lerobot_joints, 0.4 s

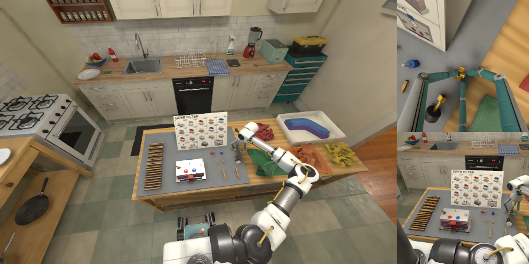R joints 95 62 -101 96 90 -73 125, 622 -398 31, 11 8 -99, -2 -100 -8, 28, tips 0 -20 199, 18 10 199, -18 10 200. Torso joints 345. Base. Camera 87 -19 1003, 60 -7 -80, -11 -99 -1
{"j1.pos": 95.0, "j2.pos": 62.3, "j3.pos": -101.0, "j4.pos": 96.2, "j5.pos": 89.9, "j6.pos": -73.4, "j7.pos": 125.3, "grip.pos": 16, "thumb_x.pos": 0.0, "thumb_y.pos": -20.4, "thumb_z.pos": 199.4, "index_x.pos": 17.7, "index_y.pos": 10.3, "index_z.pos": 199.5, "middle_x.pos": -17.8, "middle_y.pos": 10.2, "middle_z.pos": 199.6, "t1.pos": 345.1, "forward.pos": 0.0, "left.pos": 0.0, "turn_left.pos": 0.0}

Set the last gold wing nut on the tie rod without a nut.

{"j1.pos": 96.9, "j2.pos": 58.7, "j3.pos": -106.6, "j4.pos": 108.4, "j5.pos": 68.1, "j6.pos": -81.8, "j7.pos": 138.4, "grip.pos": 15, "thumb_x.pos": 0.0, "thumb_y.pos": -19.6, "thumb_z.pos": 200.0, "index_x.pos": 16.8, "index_y.pos": 9.8, "index_z.pos": 200.2, "middle_x.pos": -16.7, "middle_y.pos": 9.6, "middle_z.pos": 200.2, "t1.pos": 345.2, "forward.pos": 0.0, "left.pos": -0.1, "turn_left.pos": 0.0}
